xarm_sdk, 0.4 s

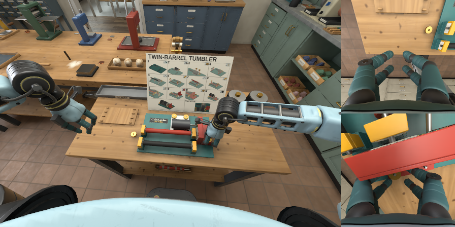R 385 -162 34, 0 0 -100, 96 -26 0, 31, tips 18 -25 131, 19 22 131, -19 22 131, -19 -22 131. L 330 341 175, 0 0 -100, 1 -100 0, 18, tips 18 17 131, 19 -17 131, -19 -17 131, -19 18 131. Base. Camera 125 7 580, 58 4 -81, 8 -100 0
right.set_servo_cartesian([385.4, -161.6, 34.4, 180.0, 0.3, 74.8])
right.set_gripper_position(233)
right.move_thumb(18.3, -24.5, 131.1)
right.move_index(18.6, 22.3, 130.9)
right.move_middle(-18.6, 21.7, 130.8)
right.move_ring(-18.6, -21.9, 131.2)
left.set_servo_cartesian([329.7, 340.9, 175.3, 179.9, -0.1, 0.4])
left.set_gripper_position(139)
left.move_thumb(18.4, 17.2, 131.1)
left.move_index(18.6, -17.3, 131.1)
left.move_middle(-18.6, -17.5, 130.9)
left.move_ring(-18.6, 17.7, 130.8)
base.move(0.0, 0.0, 0.0)

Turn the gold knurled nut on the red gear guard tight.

right.set_servo_cartesian([372.6, -192.3, 34.7, 179.9, 0.1, 74.6])
right.set_gripper_position(207)
right.move_thumb(18.5, -21.9, 130.8)
right.move_index(18.6, 21.7, 131.1)
right.move_middle(-18.6, 21.8, 130.8)
right.move_ring(-18.6, -21.4, 130.8)
left.set_servo_cartesian([328.9, 340.5, 175.7, 179.9, -0.2, 0.4])
left.set_gripper_position(138)
left.move_thumb(18.4, 17.4, 131.3)
left.move_index(18.6, -17.4, 131.0)
left.move_middle(-18.6, -16.7, 130.8)
left.move_ring(-18.6, 17.8, 130.8)
base.move(0.2, 0.1, 0.0)
